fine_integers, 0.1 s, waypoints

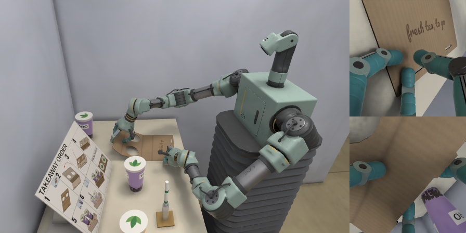R 657 -324 870, 46 -8 -88, 87 -16 47, 61, tips 0 -37 139, 33 21 140, -33 20 140. L 397 -196 821, 17 -80 -57, 12 -56 82, 16, tips 0 17 147, 14 -8 146, -14 -7 146. Base. Camera 631 763 1677, -22 -82 -52, -97 22 5
65655,-32375,86970,20936,17519,4386,6082,0,-3674,13883,3348,2146,14016,-3296,2031,13984,39696,-19637,82080,21719,2285,1238,1648,0,1679,14662,1377,-760,14644,-1441,-743,14647,0,0,0

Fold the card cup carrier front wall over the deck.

65195,-32313,86976,19720,16637,5724,5961,0,-3817,14005,3251,1649,13921,-3225,1887,13970,39751,-19462,80896,21887,2423,1290,3277,0,1770,14654,1672,-2214,14923,-1559,-2330,14857,14,-36,3
